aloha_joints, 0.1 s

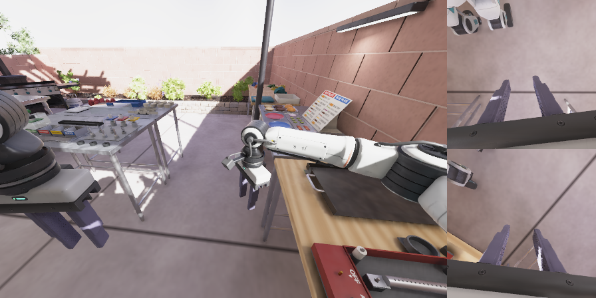R joints 90 23 -91 83 -90 89 -51, 513 -97 950, 1 0 -100, 93 36 1, 48. L joints 115 68 -93 128 -71 99 -118, 330 270 1065, 0 0 -100, 0 100 0, 47. Torso joints 388. Base. Camera 159 -3 1380, 85 -3 -52, -3 -100 0
[1.999, 1.182, -1.628, 2.239, -1.234, 1.735, -2.061, 0.36, 1.574, 0.409, -1.589, 1.447, -1.569, 1.550, -0.898, 0.37, 0.388, 0.000, 0.000, 0.000]

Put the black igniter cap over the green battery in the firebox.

[2.000, 1.181, -1.627, 2.241, -1.233, 1.735, -2.057, 0.36, 1.579, 0.452, -1.585, 1.484, -1.566, 1.555, -0.905, 0.37, 0.388, 0.000, 0.000, 0.000]
